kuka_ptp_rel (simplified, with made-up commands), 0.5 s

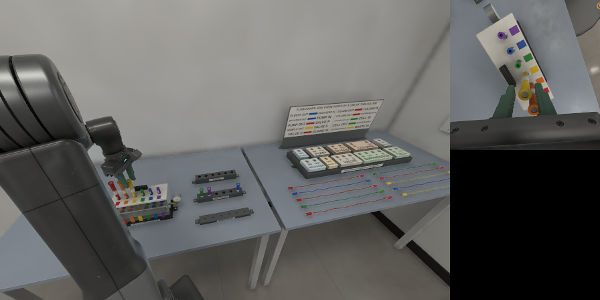R joints 4 24 88 -1 68 -42, 501 -102 221, 0 -1 -100, -61 79 -1, 32. Torso joints 431. Base. Camera -103 -60 691, 62 -55 -56, -67 -74 0

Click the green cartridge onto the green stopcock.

PTP_REL {A1 3.39, A2 -2.48, A3 -2.54, A4 0.04, A5 4.98, A6 -3.46}
